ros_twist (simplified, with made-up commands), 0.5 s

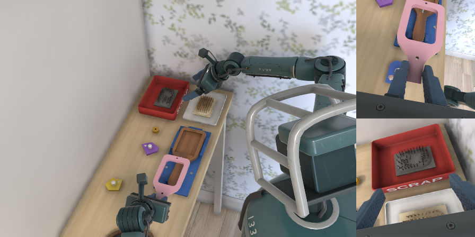R 543 -521 86, 71 9 -70, 13 -99 0, 102. L 426 -65 85, 11 -73 -67, -99 -14 -1, 23. Base. Camera 21 513 1170, 34 -59 -73, -89 -45 -4

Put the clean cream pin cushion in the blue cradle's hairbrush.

right_twist: {linear: {x: -0.113, y: -0.017, z: 0.018}, angular: {x: 0.00, y: 0.00, z: 0.00}}
right_gripper: {position: 0.102}
left_twist: {linear: {x: 0.000, y: 0.000, z: 0.000}, angular: {x: 0.00, y: 0.00, z: 0.00}}
left_gripper: {position: 0.000}
cmd_vel: {linear: {x: 0.000, y: 0.000}, angular: {z: 0.000}}
